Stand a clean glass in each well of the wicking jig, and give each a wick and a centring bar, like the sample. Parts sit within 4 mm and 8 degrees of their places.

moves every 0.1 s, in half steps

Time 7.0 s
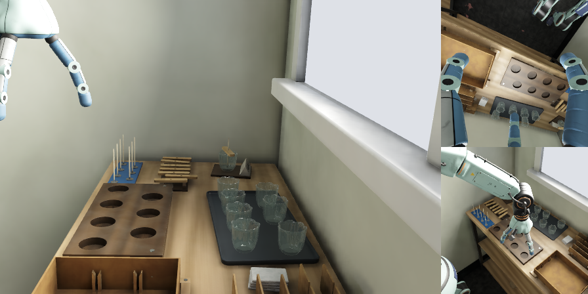C514 R428526416500600500507500600142t500418647i571541647m429541647e365418456

hold
B505498503
B516494509
B531489517
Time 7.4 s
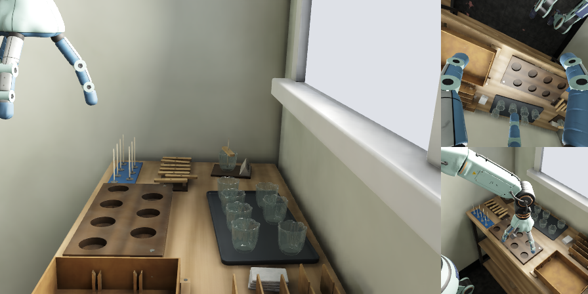C514 R432525417501600499505501600142t500418647i571541647m429541647e367418455

B543485523
B549483526
B548483526
B540486522
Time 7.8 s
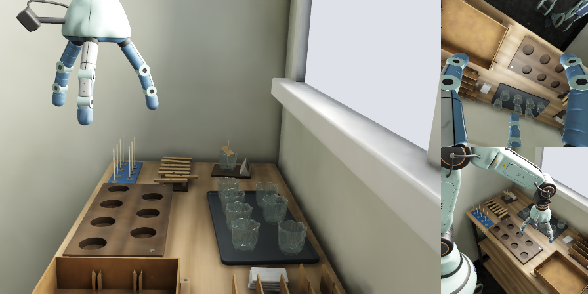C514 R455526415500600500498500600142t500418647i571541647m429541647e387418449

B526490515
B511496507
hold
hold
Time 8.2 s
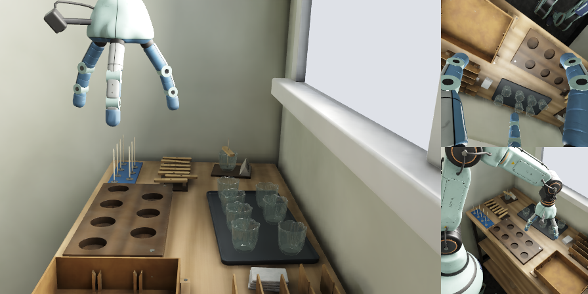C514 R462526416500600500496500600142t500418647i571541647m429541647e395418448

hold
hold
hold
hold
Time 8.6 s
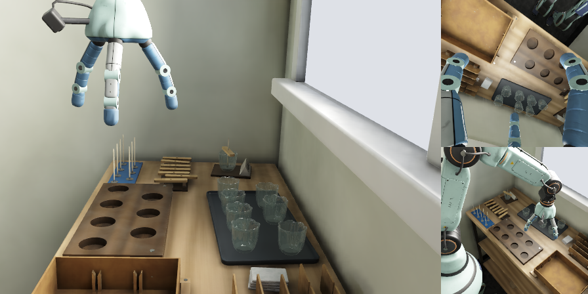C514 R462526416500600500496500600142t500418647i571541647m429541647e394418448

hold
R516504505t500512500i490494500m510494500
R536512514
R553532521t500511500i491495500m509495500
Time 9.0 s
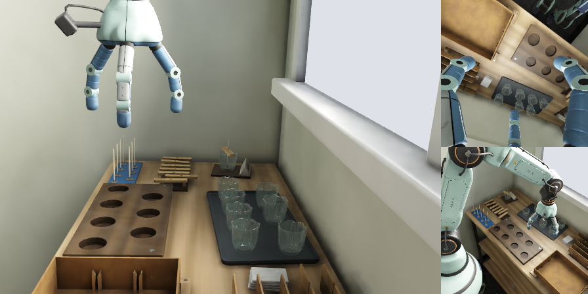C514 R467527418500600500496500600126t500429647i562535647m438535647e397420447

R563550525t500507499i491495499m509495499
R569560526t500506500i491495500m509495500
R570562528t500505500i491495500m509495500
R571560527t500506500i490494500m510494500
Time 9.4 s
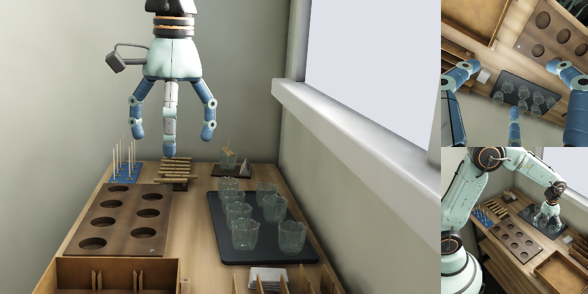C514 R482540423500600500496500600107t500436647i552530647m448530647e412427445

R571560527t500507500i490494500m510494500
R569560526t500508500i490494500m510494500
R569560526t500508500i490494500m510494500
R570562528t500508500i490494500m510494500
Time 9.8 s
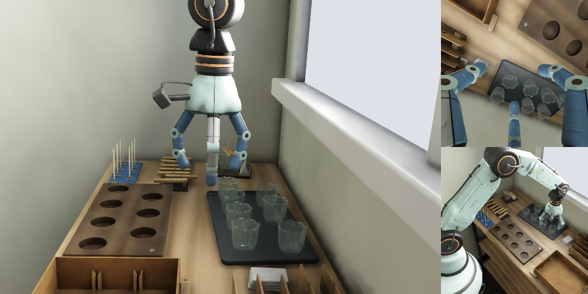C514 R498554429499600500496500600082t500446647i540523647m460523647e427439445

R570562528t500508500i495497500m505497500
R563558525t500508500i495498500m505498500
R555556522t500511500i497498500m503498500
R537548513t500503500i494497499m506497499
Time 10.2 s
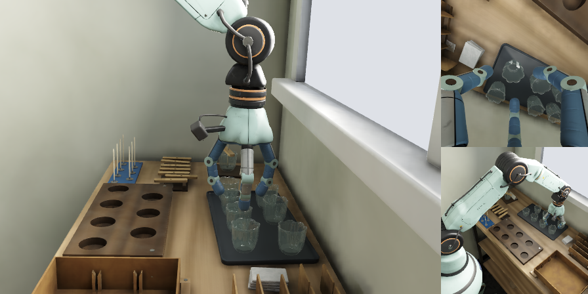C514 R510566434499600500496500600066t500457647i535520647m465520647e439453446

R519538506t500514497i480488493m520488493
R507520501t500504499i495497499m505497499
Rt500516496i486492495m514492495
Rt500498501i510506503m490506503
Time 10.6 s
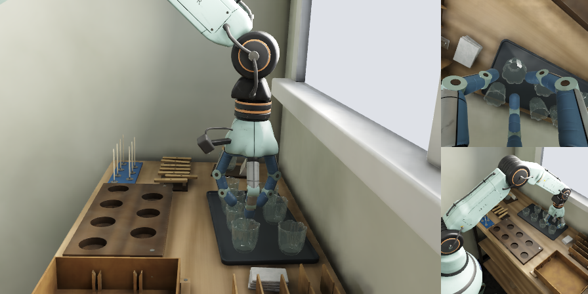C514 R512570435500600500496500600039t500468644i522513643m478512643e442458447

hold
Ri512507503
Rt500497501
R500502500
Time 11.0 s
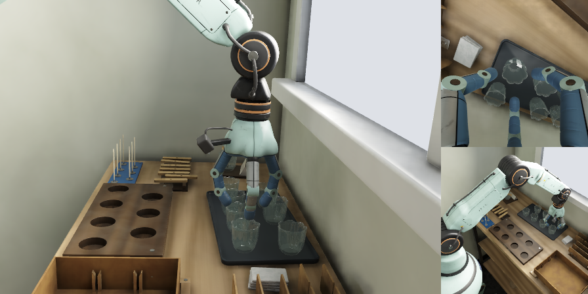C514 R512570435500600500496500600059t500462646i533519646m468519646e441457446

R501516502m499501500
R501532502
R501542502
R500544500
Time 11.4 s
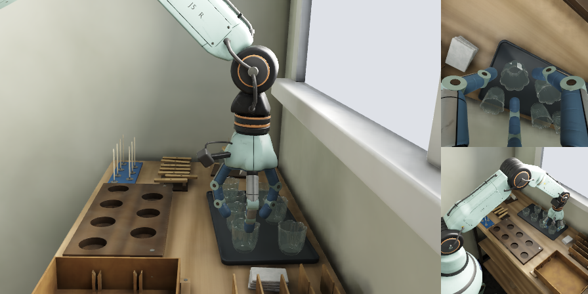C514 R512577435500600500496500600061t500461647i533519646m467519646e443461446

R500538500
R500530500
R500518500
hold
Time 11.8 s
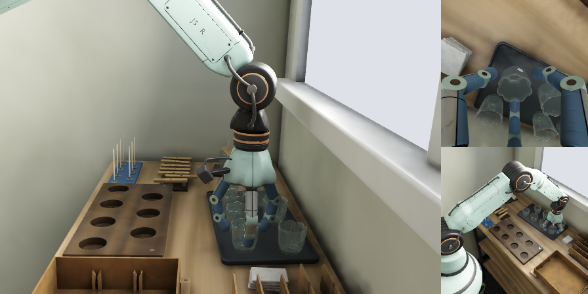C514 R512582435500600500496500600061t500461647i533519646m467519646e446465446

hold
Rt500505500i496498500m504497500
hold
Rt500505500
Rt500505500i496498500m504498500
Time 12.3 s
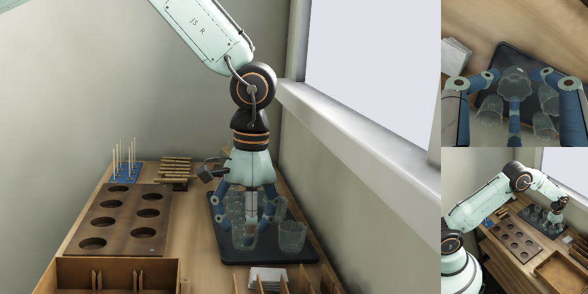C514 R512582435500600500496500600052t500466647i530518646m470517646e445465446

Rt500505500i496498500m504498500
Rt500505500i496498500m504498500
Rt500505500i497498500m504498500
Rt500501500i500499500m501500500
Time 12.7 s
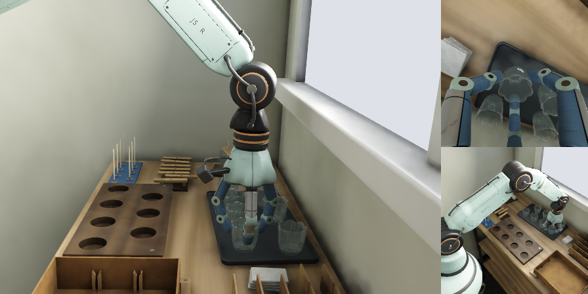C514 R512582435500600500496500600044t500471647i527516647m474515647e445465446

Rt500504498i494496498m506497498
Rt500508497i489493496m511493496
R500496500t500511496i486492495m514491495
R500472500m513492495
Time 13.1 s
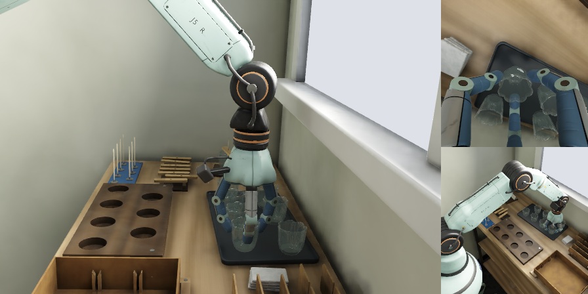C514 R512581435500600500496500600042t500472646i526515646m475515646e445464446

R496444502
R487420511
R473414522
R450440543t500511496i490495496m511490495
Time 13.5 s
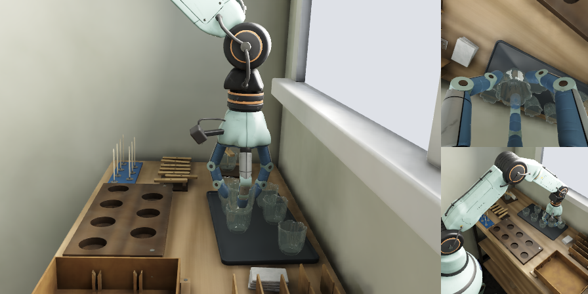C514 R509567437501600500496500600040t500472646i523513646m476516646e439453448

R430478561501500502500
R421502570
R418510569
R417514567i492496497m511489494
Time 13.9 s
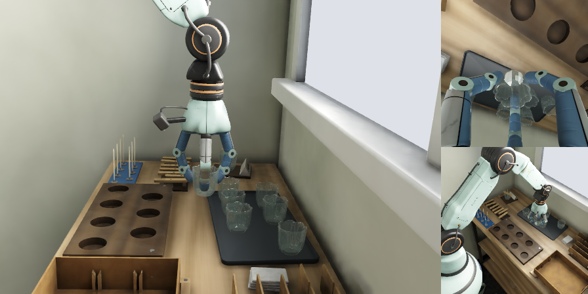C514 R491566453501600500496500600040t500472646i523513645m476516646e430442455

R418514569
R417514572
R418514569i493496497m511488494
R418514569
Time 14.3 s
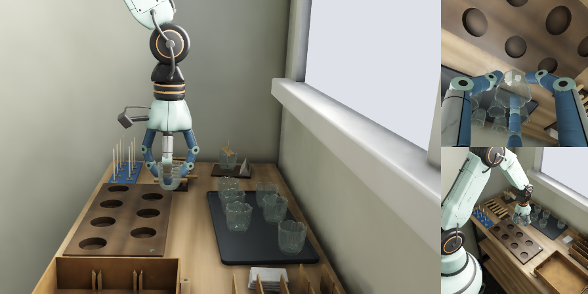C514 R473569468500600500496500600040t500472646i522514645m475515646e424436462

R418514569
R418514569m510488495
R420514568
R422514567
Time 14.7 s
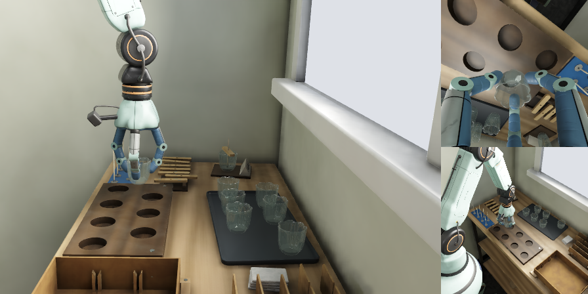C514 R456572484500600500496500600040t500472646i522514645m475515646e418432469

R428512562
R443510548
R460506533
R479504517i495496498m510487494
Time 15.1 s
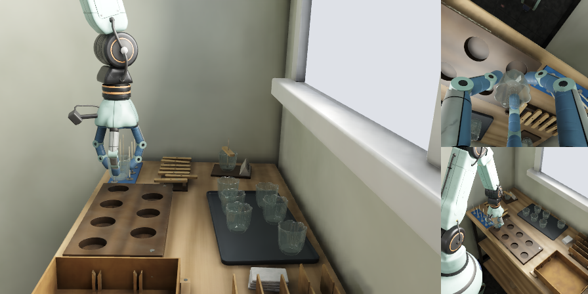C514 R445574493500600500496500600040t500472646i522514645m475514646e415431476

hold
hold
hold
R499516503
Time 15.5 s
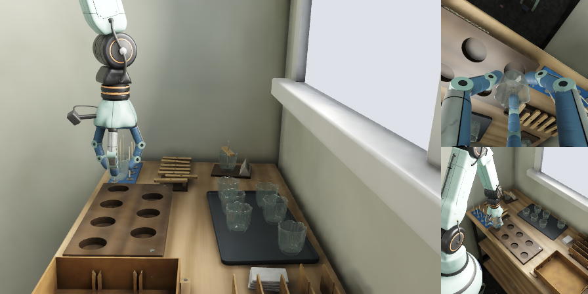C514 R444574493500600500496500600040t500471646i522513645m474514646e415431476

R498532505
R500536504i496496499
R501534502
R500528500
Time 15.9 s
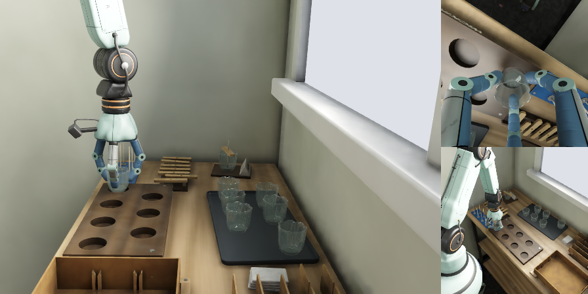C514 R444582494500600500496500600040t500471646i522513645m474514646e420436479

R500520500
hold
R500502500
Ri497497499
hold
Rt500509497i498497499m508491496
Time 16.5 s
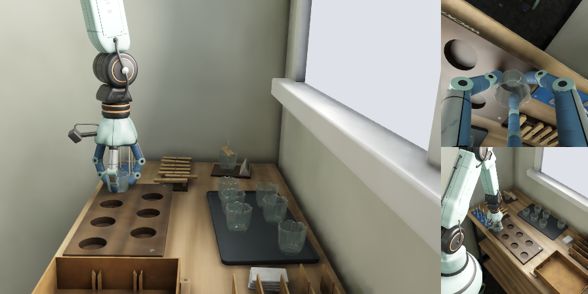C514 R444584494500600500496500600040t500471646i522513645m474514646e422438480

Rt500503499i499499500m503497499
Rt500499500i501501500m499500500
Rt500497500i503502500m497501500
Rt500495500i505503500m496502500
Rt500493500i507504500m494503500
Rt500495500i506503501m497503500
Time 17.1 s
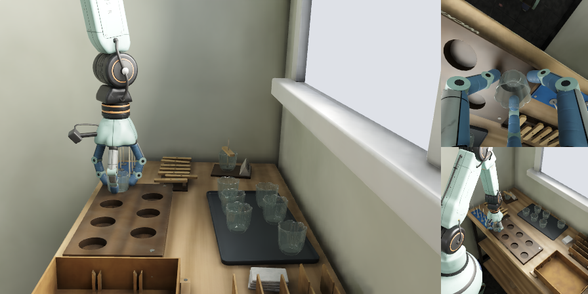C514 R444584494500600500496500600050t500466646i527516646m470516646e422438480

Rt500498500
Ri503501501
hold
hold
R504476498t500498500i502501500m498501501
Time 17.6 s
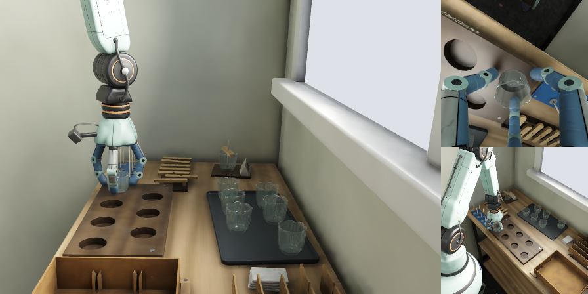C514 R444583494500600500496500600056t500464646i531518647m469518646e422438480

R509448496i502501500
R525432483
R546432471
R569452459
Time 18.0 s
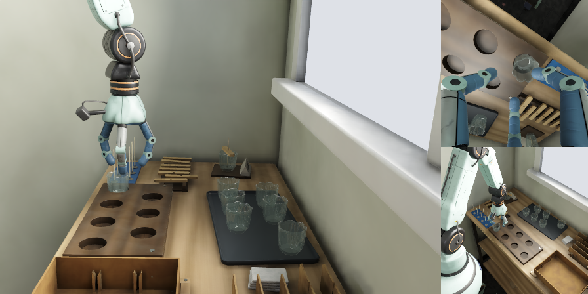C514 R452569489500600501496499600060t500462646i533519647m467519647e415430474

R581476451
R586496449
R588506448
R586510449
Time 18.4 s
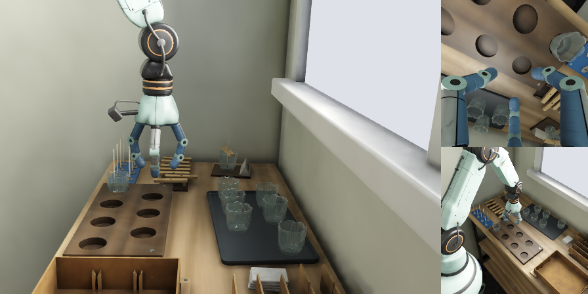C514 R470569478499600501496499600060t500462646i533519647m467519647e421434468

R586508449
R588508448
R590508447
R586508449
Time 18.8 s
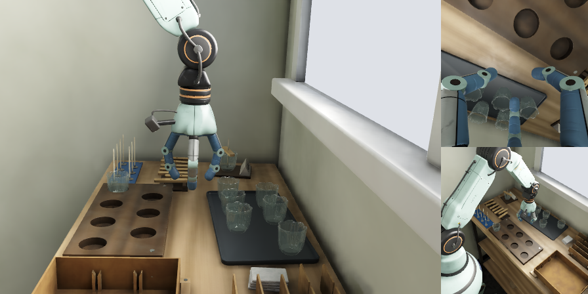C514 R489570467499600500496500600060t500462646i533519647m467519647e430442463

R586508449
R581508451
R575508454
R558506465
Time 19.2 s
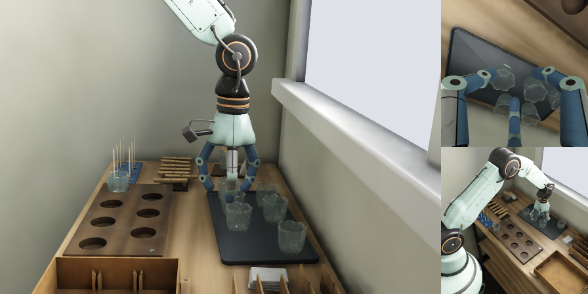C514 R506572456499600500496500600060t500462646i533519647m467519647e439453457

R541504475
R521502488
hold
R500498500
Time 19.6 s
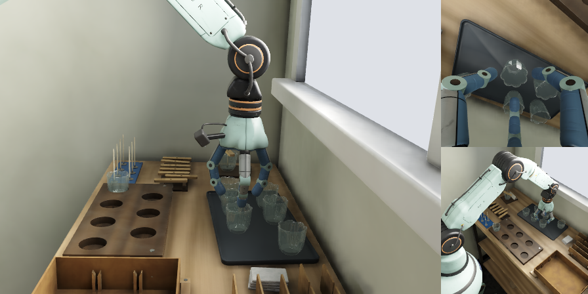C514 R510572454500600500496500600060t500462646i533519647m467519647e442456456

hold
R500504500
R501522502
R501538502
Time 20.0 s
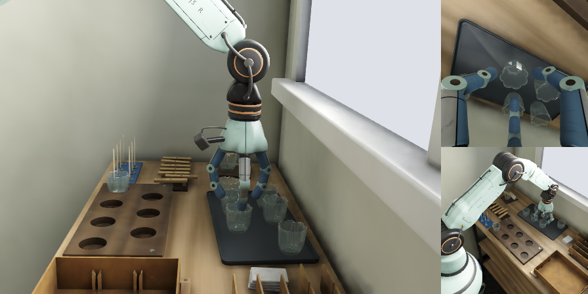C514 R510575454500600500496500600060t500462646i533519647m467519647e442457456

R500544500
R499540498
R500524500
R500508500
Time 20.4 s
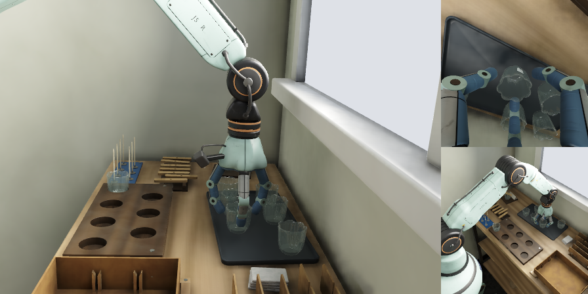C514 R510582454500600500496500600060t500462646i533519647m467519647e445462456

hold
hold
Rt500505500i496497500m505497500
hold
Ri496497500
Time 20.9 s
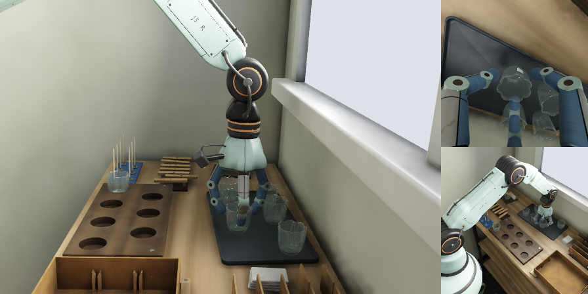C514 R510582454500600500496500600054t500465646i531517647m470517647e445462456

Rt500505500i495498500m505497500
Ri495498500m505497500
Rt500504500i495498500m505497500
Rt500502500i499499500m505497500
Rt500502499i497498498m504498498
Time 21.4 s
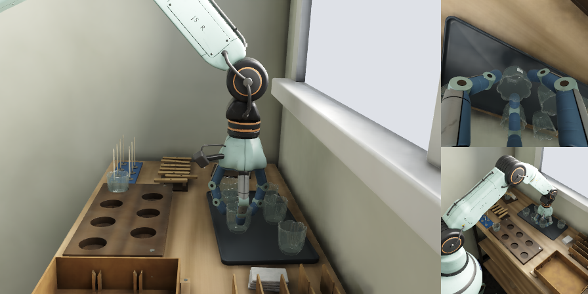C514 R510582454500600500496500600044t500469647i526516647m475515647e445462456

Rt500507498i491495497m509495496
Rt500511496i485492494m513492493
R498486501t500511496m513492494
R498460501i486492495
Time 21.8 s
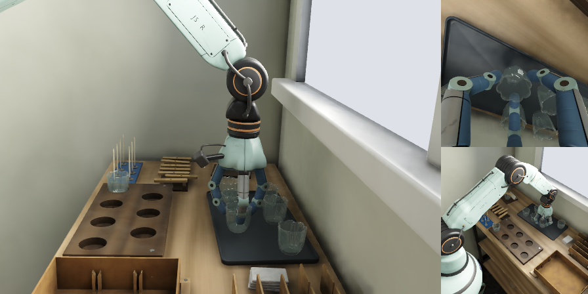C514 R510581454500600500496500600041t500470646i525515646m476513646e444461456

R494434496
R482418491
R461418484
R436436474
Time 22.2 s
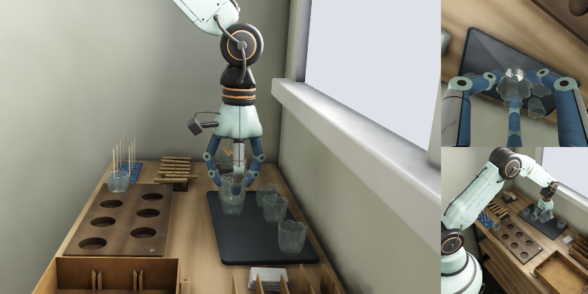C514 R506565452500600500496500600041t500471646i525515646m476513646e437449455

R419464466
R410488462
R406504459
R406508459
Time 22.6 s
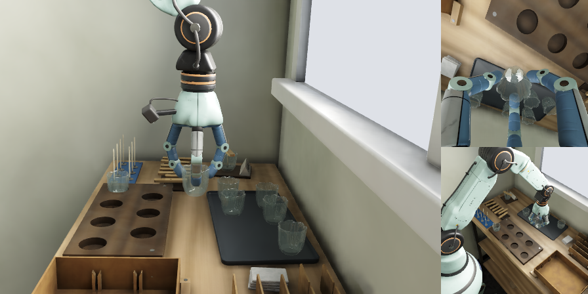C514 R487561444501600500496500600041t500471646i525515646m476513646e425437452

R405508462
R407510461
R406512459
R407514461
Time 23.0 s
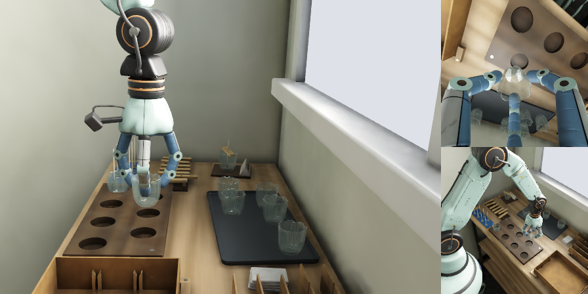C514 R466563436501600500496500600041t500471646i525515646m476513646e416430448

R414520464
R422534467
R441542475
R466542485
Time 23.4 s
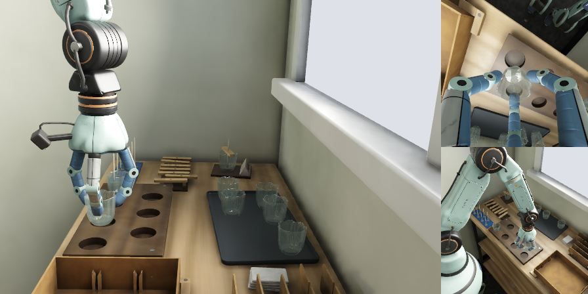C514 R450570429500600500496500600041t500471646i525515646m476513646e414429444

R488530493i487491494m512493495
R497514499
hold
R500500500
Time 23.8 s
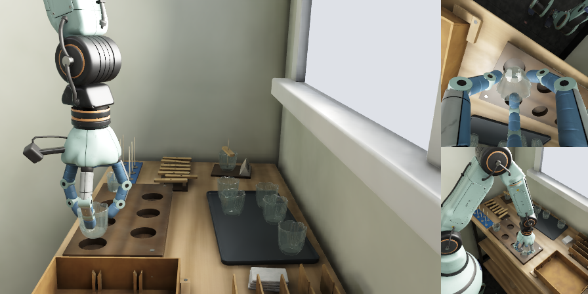C514 R448574428500600500496500600041t500470646i525514646m476513646e417431442

hold
R497510499
R495528498
R496536497
